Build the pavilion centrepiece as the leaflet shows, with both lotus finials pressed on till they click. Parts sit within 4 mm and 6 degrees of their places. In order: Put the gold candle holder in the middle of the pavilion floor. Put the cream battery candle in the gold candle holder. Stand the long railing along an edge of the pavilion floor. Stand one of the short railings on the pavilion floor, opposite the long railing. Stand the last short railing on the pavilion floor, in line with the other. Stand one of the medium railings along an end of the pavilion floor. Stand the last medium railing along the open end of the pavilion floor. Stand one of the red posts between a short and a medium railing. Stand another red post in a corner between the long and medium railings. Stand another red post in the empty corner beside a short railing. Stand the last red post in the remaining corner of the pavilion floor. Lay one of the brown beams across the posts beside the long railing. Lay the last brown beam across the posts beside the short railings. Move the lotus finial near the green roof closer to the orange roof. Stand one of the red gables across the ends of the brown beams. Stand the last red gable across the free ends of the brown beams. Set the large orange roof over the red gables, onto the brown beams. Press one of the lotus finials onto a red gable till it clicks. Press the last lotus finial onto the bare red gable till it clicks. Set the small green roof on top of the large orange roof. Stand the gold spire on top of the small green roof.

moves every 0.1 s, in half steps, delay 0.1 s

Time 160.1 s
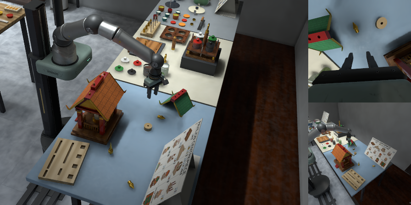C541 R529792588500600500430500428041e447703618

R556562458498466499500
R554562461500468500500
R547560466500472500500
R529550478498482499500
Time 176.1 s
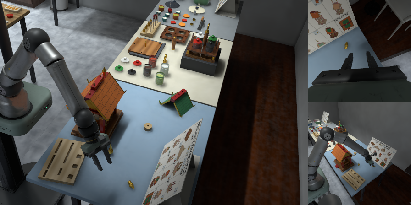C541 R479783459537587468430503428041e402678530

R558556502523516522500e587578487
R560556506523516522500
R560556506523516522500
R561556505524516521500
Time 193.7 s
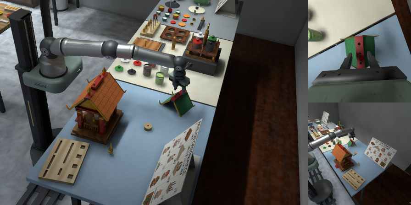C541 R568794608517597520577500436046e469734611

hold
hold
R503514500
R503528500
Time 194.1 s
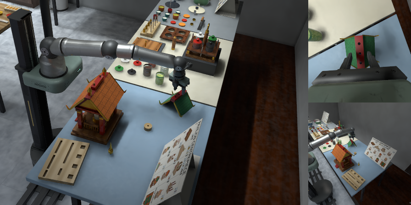C541 R568794608517597520577500436046e469733610

R503532500
R500524500
R500516500
R500508500
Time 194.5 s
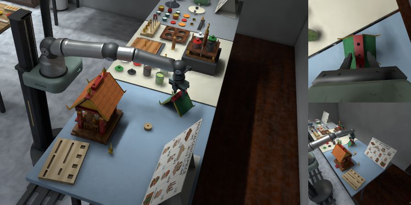C541 R568800608517597520577500436046e469736610

R500504500
hold
hold
R500500500500500500460
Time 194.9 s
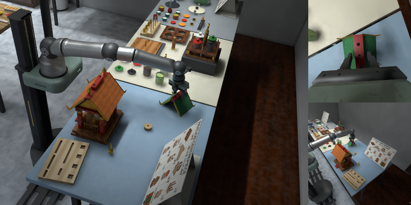C541 R568801608517597520577500436046e469737610

R500500500500500500460
R500500500500500500460
R500500500500500500490
R500500500500500500490
R500500500500500500490
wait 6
R500498500
hold
hold
R498474499
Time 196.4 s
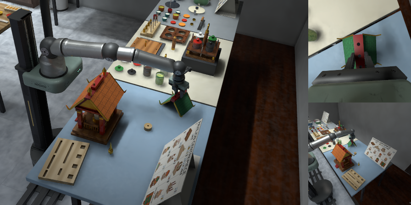C541 R568801608517597520577500436028e469736610

R493450496
R473430488500498500500
R453422478500494500500
R437418473500492500500
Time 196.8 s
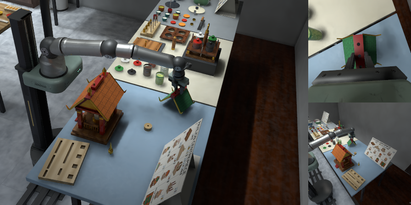C541 R566792607517597520577500436028e467729608

R431422470502494501500
R431422470502494501500
R431422470500492500500
R431422470500492500500
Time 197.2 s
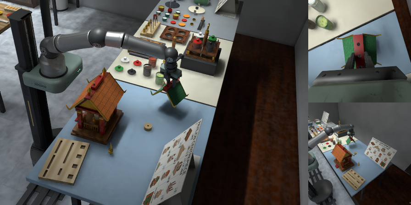C541 R552775600516596521580500440028e453709600

R431422470502492501500
R431422470502494501500
R431422470500494500500e437450488
R431424470500492500500
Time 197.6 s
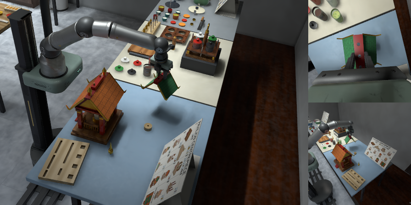C541 R536758594515596522583500445028e439694597

R432424469499492502500
R431422470500492503500
R431420470502494501500
R432422469500494500500
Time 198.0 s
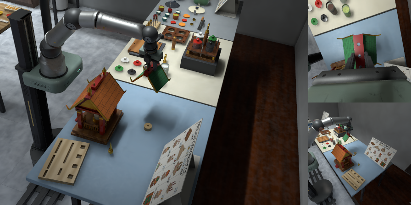C541 R521741587513597522586500450028e426685596

R431422470500492500500
R432424472500492500500
R431426467500492500500
R425438465502492501500
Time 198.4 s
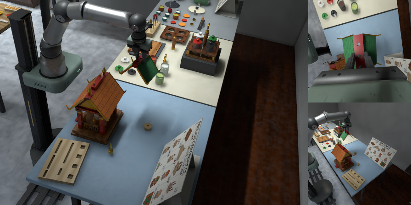C541 R506724580512597523589499454028e415678599

R418454464502492501500
R410476461500492500500
R406492460500490500500
R403508457500490500500
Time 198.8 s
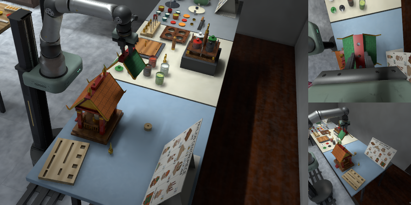C541 R488714572511597524592500460028e404673601

R407522458500490500500
R415542465500492500500
R425562468499494502500
R438574474500494503500e471496504
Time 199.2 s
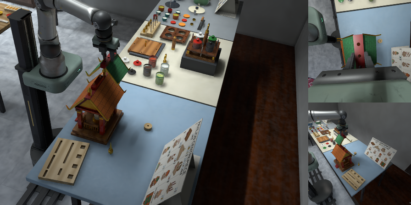C541 R468719564510596525594499466028e392668606

R453574478500494500500
R472560487
R488540495
R498520499
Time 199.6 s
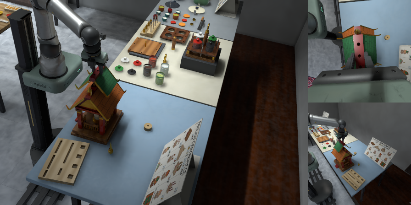C541 R457734559509596525595499470028e388668607

hold
hold
hold
R497506500
R497514500
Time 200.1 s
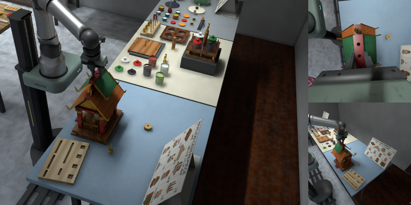C541 R457737559508597525595499470028e388668606

R499516502502500501500
R500516500
R501518498
R500520500
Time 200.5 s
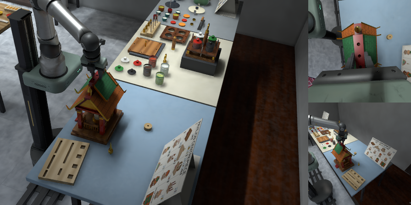C541 R457740559508596525595500470028e388668606

hold
R500504500
hold
hold
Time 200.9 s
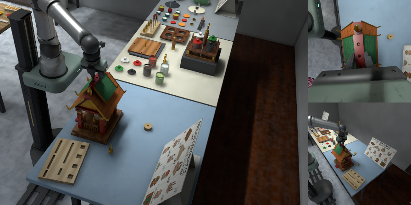C541 R457743559508596525595500470028e388669605

R500500500500500500514
hold
hold
hold
R500488500
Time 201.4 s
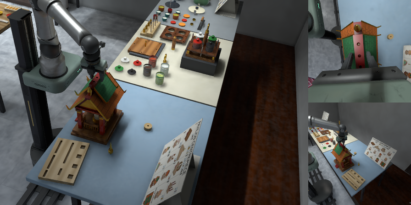C541 R457743559508596525595500470042e388669605

R500466500
R500452500
R500454500
R500470500
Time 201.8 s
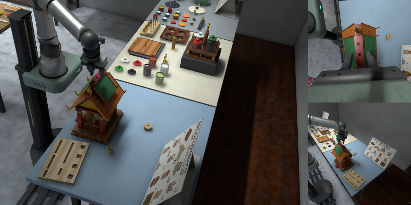C541 R457737559508596525595500470042e388668606

R500486500
hold
hold
hold
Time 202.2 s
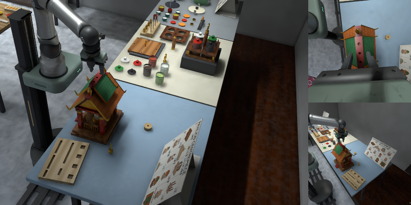C541 R457733559508596525595500470042e388668607

B500497500
B500489500
B500479500
B500468500
B500458499
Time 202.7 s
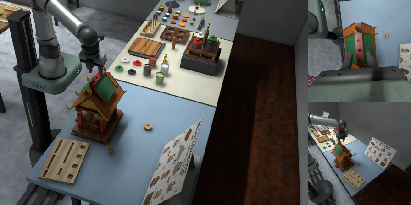C541 R455733555508596525595500470042e386668603

B500450499
B500444499
B500439500
B500435500
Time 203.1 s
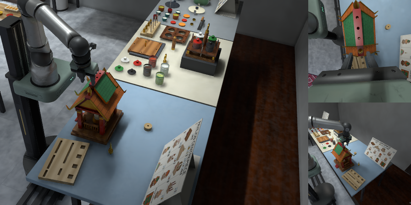C541 R449733534508596525595500470042e380668583

B501434499
B501435499
B500437499
B500442499
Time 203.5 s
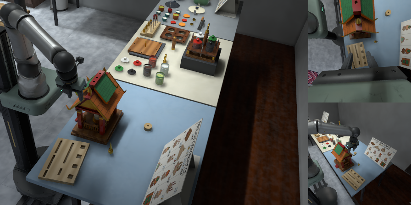C541 R440733506508596525595500470042e371668555

B500448500
B501455500
R500500503 B501464500
B500474499
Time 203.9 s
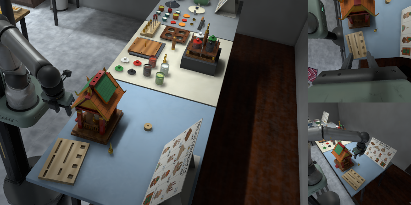C541 R432733484508596525595500469042e363668533

B500485500
hold
hold
hold
